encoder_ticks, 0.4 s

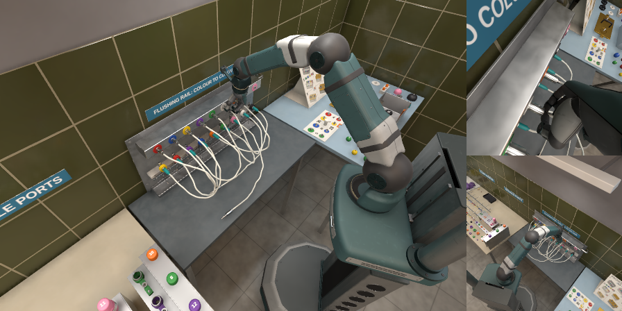R joints 33 44 82 47 98, 596 -313 268, 49 39 -78, -46 -64 -61, 0, tips 15 39 104, 19 54 108, 7 45 63. Torso joints 790. Base. Camera 335 516 983, 18 -63 -75, -96 -28 1
2425,2549,2976,2578,3169,0,15,39,104,19,54,108,7,45,63,790,0,0,2048

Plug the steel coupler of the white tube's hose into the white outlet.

2427,2527,3012,2557,3160,0,21,62,87,24,30,89,7,45,63,790,1,0,2048
